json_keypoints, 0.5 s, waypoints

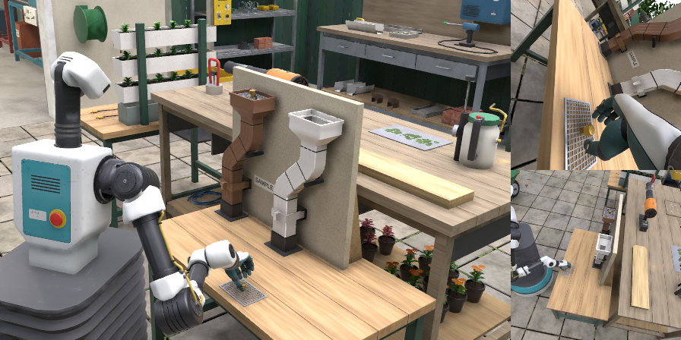R 386 -356 41, 23 -32 -92, 94 31 13, 42, tips 15 18 124, 21 75 126, 4 75 125, -13 76 121, -28 78 109. Base. Camera -1127 -867 1059, 89 28 -37, 31 -95 2
{"arm": {"points": [358.1, -317.6, 151.3, 356.8, -365.5, 37.0, 414.9, -346.2, 45.0], "thumb": [14.8, 18.3, 124.5], "index": [20.7, 75.1, 125.7], "middle": [3.9, 75.2, 125.2], "ring": [-12.6, 75.5, 121.4], "little": [-27.7, 77.8, 109.0]}, "base": [0.0, 0.0, 0.000]}

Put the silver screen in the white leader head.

{"arm": {"points": [358.1, -317.2, 138.2, 360.1, -364.0, 24.3, 412.0, -346.8, 31.5], "thumb": [15.2, 23.8, 124.2], "index": [20.7, 69.8, 125.4], "middle": [4.0, 70.3, 125.1], "ring": [-12.6, 70.3, 121.4], "little": [-27.7, 72.2, 109.0]}, "base": [-0.3, 0.0, 0.000]}
